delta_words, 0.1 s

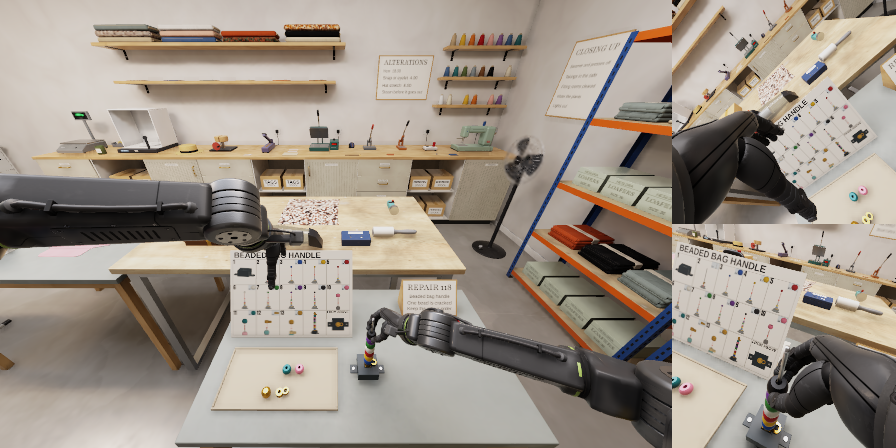R 98 555 366, -50 87 -1, -2 0 100, 19, tips 12 23 104, 20 55 105, 5 56 105, -9 36 47, -18 35 43. L -123 312 355, 0 100 0, 2 0 -100, 81, tips 13 10 103, 18 -89 104, 3 -90 105, -11 -90 102, -24 -88 86. Base. Camera 736, 0 51 86, 100 0 0

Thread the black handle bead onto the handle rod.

R right 1 down 1 close 1t500499500r500500500l500500500 L right 0 tipaway 0 B500500500
